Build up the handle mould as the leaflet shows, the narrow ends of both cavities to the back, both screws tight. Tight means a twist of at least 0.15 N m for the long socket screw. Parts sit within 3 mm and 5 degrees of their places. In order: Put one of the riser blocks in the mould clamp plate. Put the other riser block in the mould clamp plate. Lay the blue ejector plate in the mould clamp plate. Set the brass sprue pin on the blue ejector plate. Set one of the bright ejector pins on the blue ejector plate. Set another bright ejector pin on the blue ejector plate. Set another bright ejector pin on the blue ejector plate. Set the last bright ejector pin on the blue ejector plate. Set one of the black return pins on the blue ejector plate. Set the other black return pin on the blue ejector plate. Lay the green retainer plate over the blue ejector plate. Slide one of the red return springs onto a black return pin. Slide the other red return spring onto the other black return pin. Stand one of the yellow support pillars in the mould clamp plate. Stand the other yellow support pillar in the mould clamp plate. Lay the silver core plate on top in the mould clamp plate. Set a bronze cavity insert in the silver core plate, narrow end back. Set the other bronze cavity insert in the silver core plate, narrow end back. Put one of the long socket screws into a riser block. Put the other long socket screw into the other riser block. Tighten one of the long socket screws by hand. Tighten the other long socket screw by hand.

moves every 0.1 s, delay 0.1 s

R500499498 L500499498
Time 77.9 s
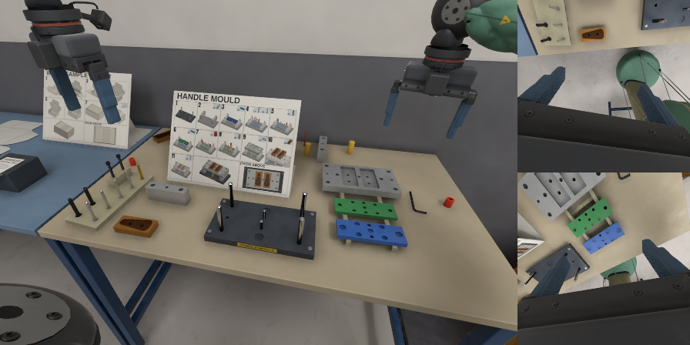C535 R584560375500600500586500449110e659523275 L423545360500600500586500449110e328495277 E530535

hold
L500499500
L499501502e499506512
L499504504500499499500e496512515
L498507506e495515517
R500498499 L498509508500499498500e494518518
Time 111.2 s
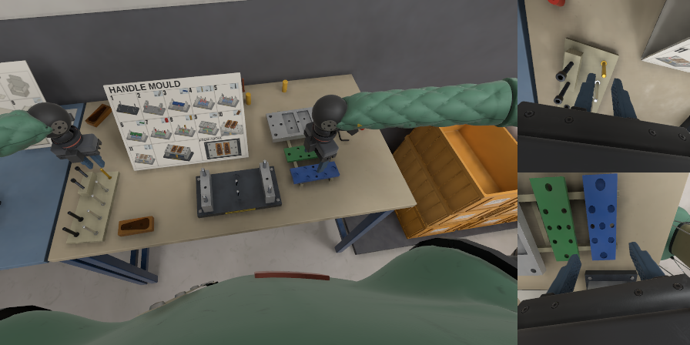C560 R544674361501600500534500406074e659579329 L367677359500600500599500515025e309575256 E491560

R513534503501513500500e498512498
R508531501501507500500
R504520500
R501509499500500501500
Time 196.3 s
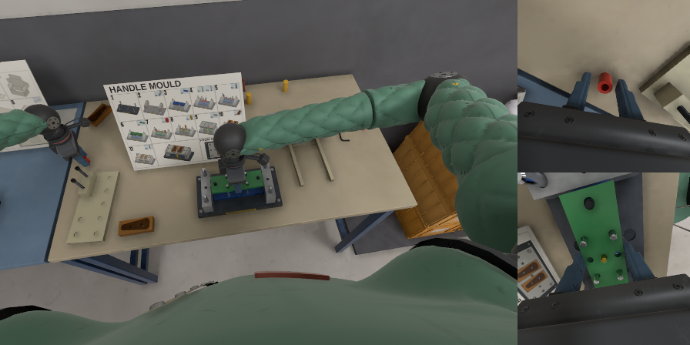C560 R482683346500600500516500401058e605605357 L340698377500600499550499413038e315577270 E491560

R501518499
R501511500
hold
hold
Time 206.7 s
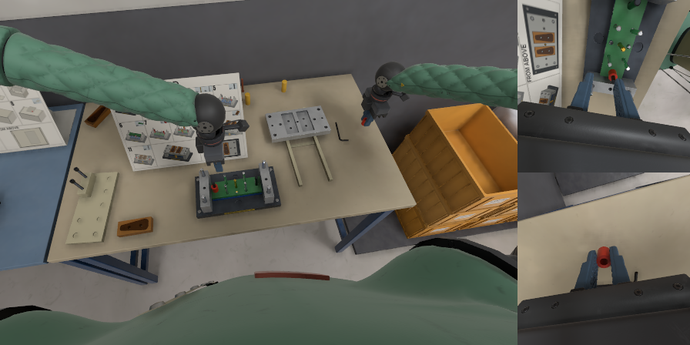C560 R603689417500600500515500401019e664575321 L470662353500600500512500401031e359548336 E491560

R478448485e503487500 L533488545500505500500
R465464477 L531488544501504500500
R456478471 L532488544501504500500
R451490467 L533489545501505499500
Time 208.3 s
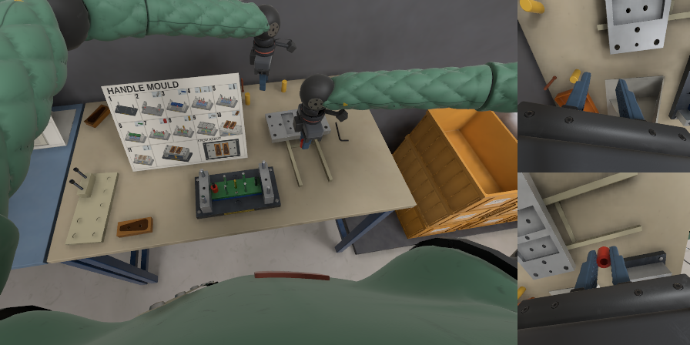C560 R532667371500600500515500401019e649580336 L501659433500600499483499402039e409557357 E491560

R450498466 L466528535501504500500e519534499
R451499467 L474535525501503500500e524537499
R450500467 L482539516e528537499
R456503470 L491532507501501501500
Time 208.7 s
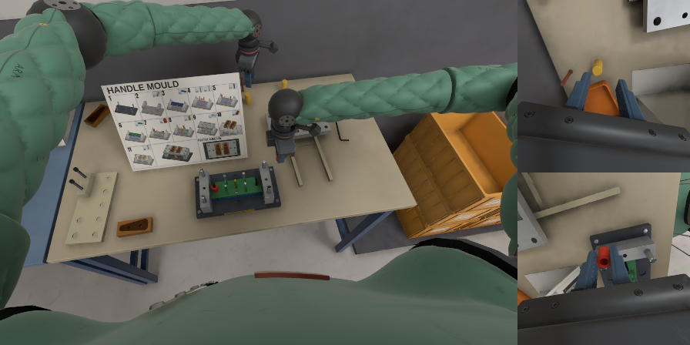C560 R512667357500600500516500401019e634587346 L489671448500600499477500403039e413568356 E491560

R465507476 L496520501
R479510485 L499508498
R490512492 L499502497501500500500
R497508497
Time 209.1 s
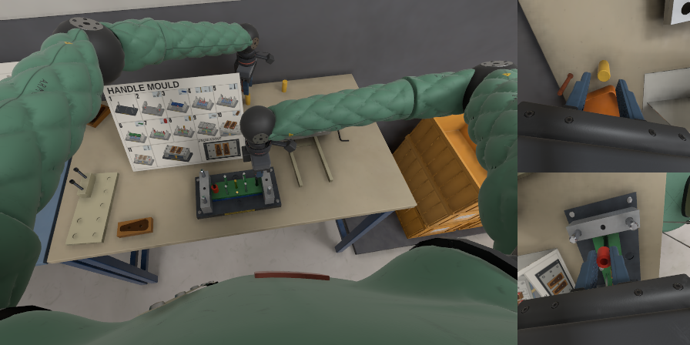C560 R498671348500600500516500401019e621595352 L488682450499600500476500403039e418575356 E491560

hold
hold
hold
hold
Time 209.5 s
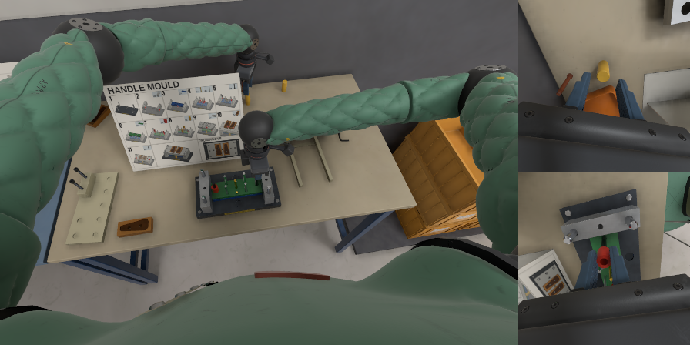C560 R497673347500600500516500401019e620596352 L488682450499600500476500403039e417575356 E491560

hold
R499499498 L499497498
hold
hold
hold
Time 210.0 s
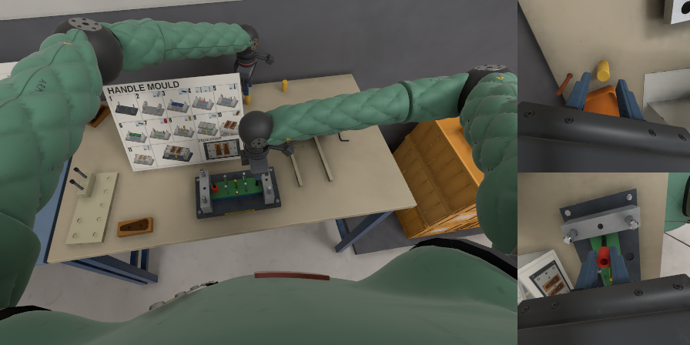C560 R497673347500600500516500401019e620596352 L488682450500600500476500403039e417575356 E491560

R499504499 L499505499
R499509499 L499512499
R499513499 L499518498
R500517498 L499518499
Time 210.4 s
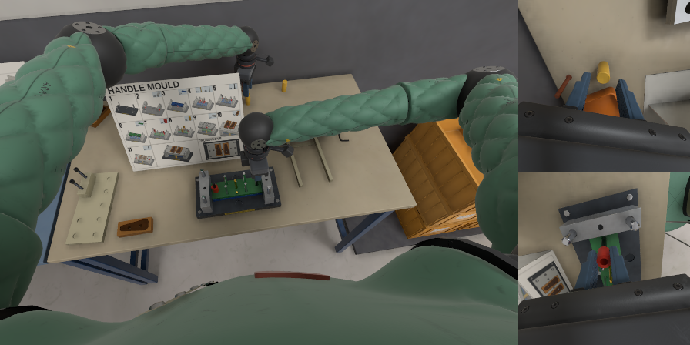C560 R497675348500600500516500401019e620597352 L488685450500600500476500403039e418577356 E491560

R500523498 L498514499
R499526498 L499509499
R499520499 L499502499
R499512499
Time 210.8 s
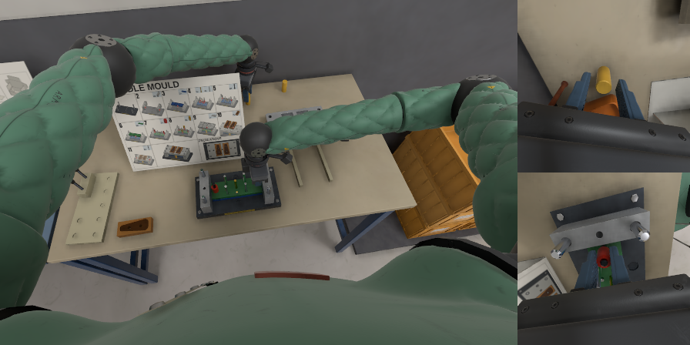C560 R497685347500600500516500401019e619602350 L487691450500600500476500403039e421582354 E491560

R499505499
hold
hold
R500500499500500500512 L499498499500500500460
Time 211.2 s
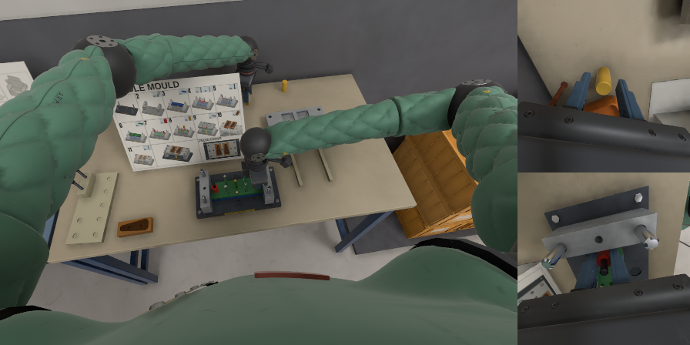C560 R497688347500600500516500401019e618603349 L487692450500600500476500403039e421582355 E491560

hold
L500498498
hold
R499498498 L499498498
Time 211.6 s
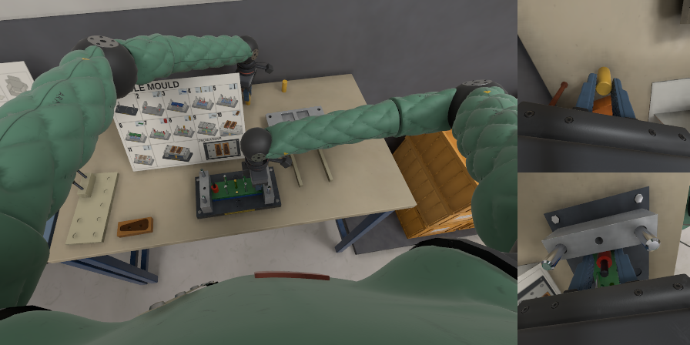C560 R497688347500600500516500401031e619604349 L487692450499600500476500403021e421582355 E491560

hold
hold
hold
R499488499
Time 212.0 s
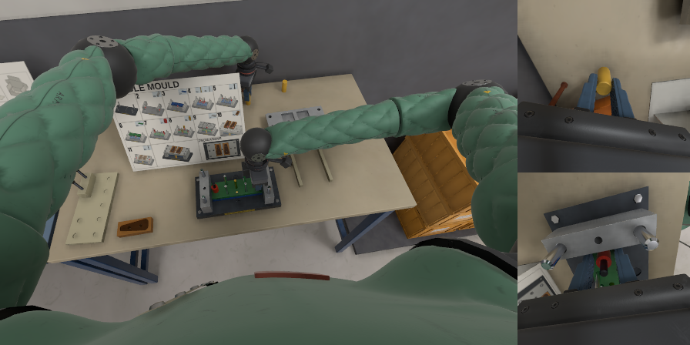C560 R497688347500600500516500401031e619604349 L487692450500600500476500403021e421582355 E491560

R499476499e500487507
R500459501
R501450505500498499500
R503453518500493499500
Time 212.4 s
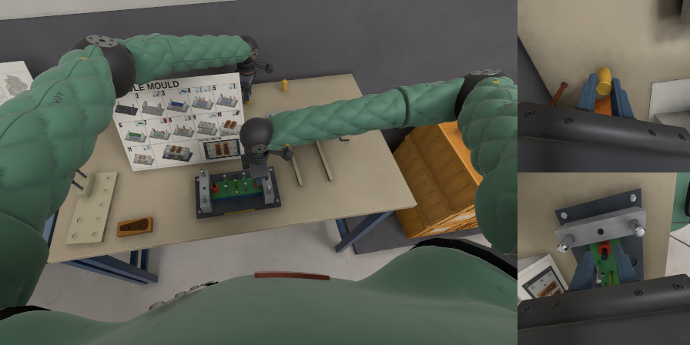C560 R497676348500600500516500401031e620598351 L487691450500600500476500403021e421582354 E491560

R507466531500487500500
R510479544500483500500
R512491550500481500508
R512498553500480499500
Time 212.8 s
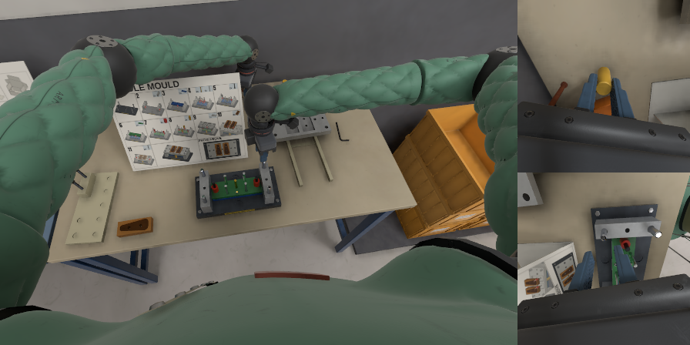C560 R501664363500600500535500406031e623587354 L487691450500600500476500403021e421582355 E491560

R512499553500480500500e500484505
R512498552500480500500e497485506
R512498552500480500500
R512499551501480500500
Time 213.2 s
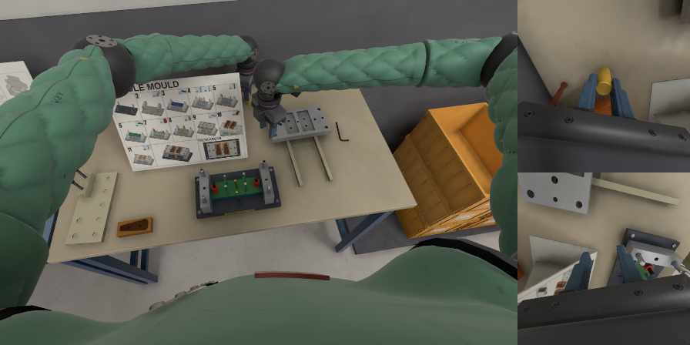C560 R506664385500600500561500421039e625580355 L487691450499600500476500403021e421582354 E491560

R512498552501480500500
R513498553501480500500
R512498552501480500500
R512498551501480500500
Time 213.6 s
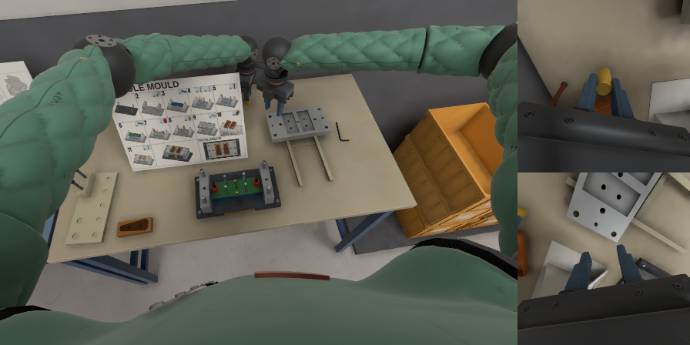C560 R512664408500600500581500442039e623576357 L487691450499600500476500403021e421582354 E491560

R511498551501480500500
R512498551500480500500
R512498551500480499500e475498513
R512498552501480499500e472499514
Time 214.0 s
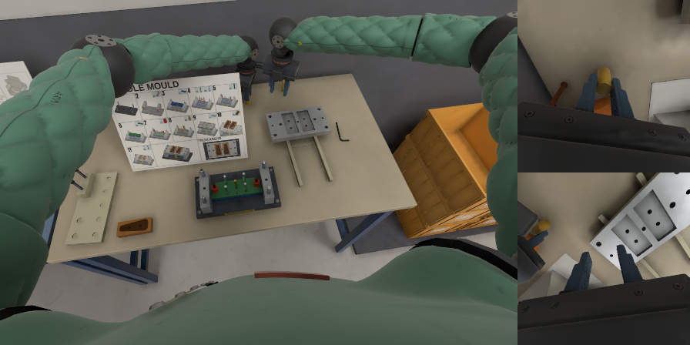C560 R517664430500600499595500468039e619574360 L487691450499600500476500403021e420582354 E491560

R511498551501480500500e469503514 L499496498
R512498551501480500500 L499488498
R512499551501480500500 L499475499e509493503
R511507548501481500500 L500458499e502482504
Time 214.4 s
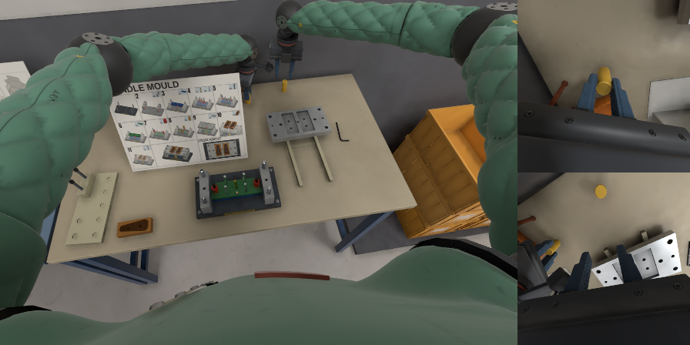C560 R523664452500600500600500496039e610573364 L487689449499600500476500403021e419581354 E491560

R510517543501483500500 L501445497e498476505
R506530527501488499500 L505441491e496475504
R503537513501494499500 L510443485e496476503
R501532503 L518449476e499477503
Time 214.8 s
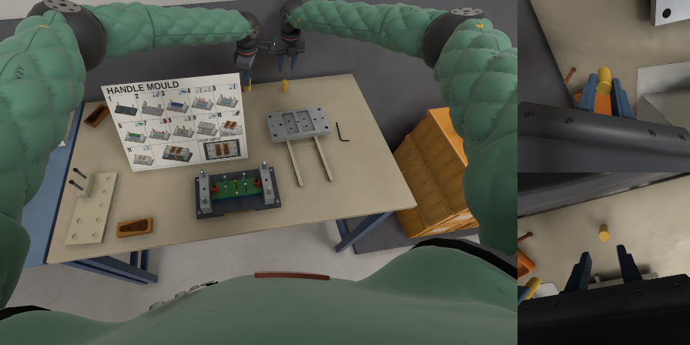C560 R527674468500600499598500518039e598577367 L489668447500600501476501403021e413567355 E491560

R500521499 L525456468e501479502
R499507498501500500500 L530465462e505484502
R499503498 L533470458e507489502
L530475455e505490501
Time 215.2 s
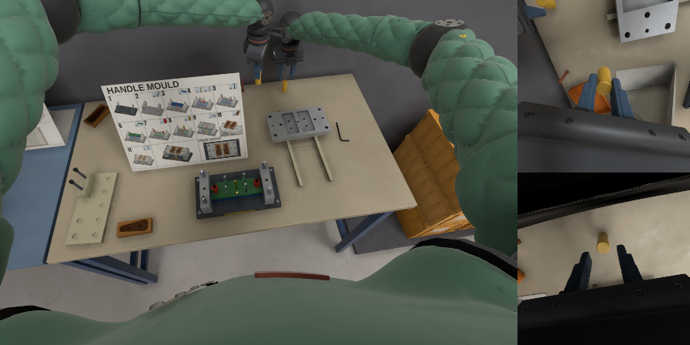C560 R527682469500600500598500518039e594582367 L500651434499600501476501403021e408554356 E491560

L526477451e503490501
L516482447e495491499
L506488444e489493497
L494495443e481498495
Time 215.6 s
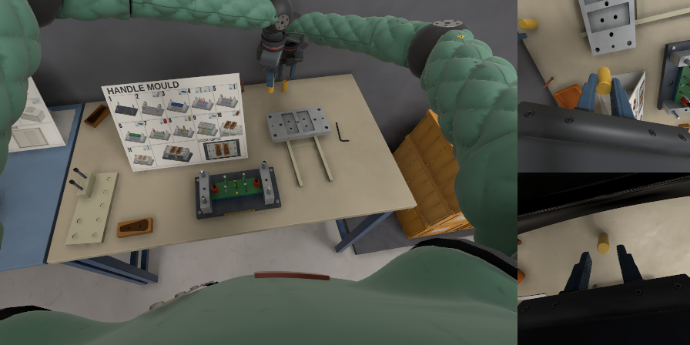C560 R527682469500600500598500518039e593582368 L509643414499600501476501403021e405545356 E491560

L484501444e476500493
L475507445e471503491
L470510449e468506489
L468512451e468508488
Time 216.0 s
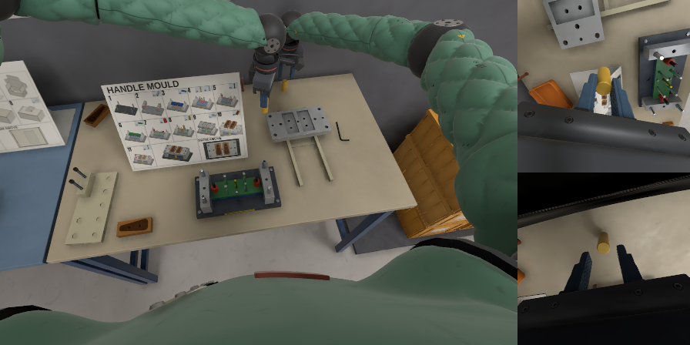C560 R527682469500600500598500518039e593583368 L502645392500600501476501403021e393542352 E491560

L468513451e468509487
L468513450499500500500e468507486
L468513450e468507485
L469518452e473512486
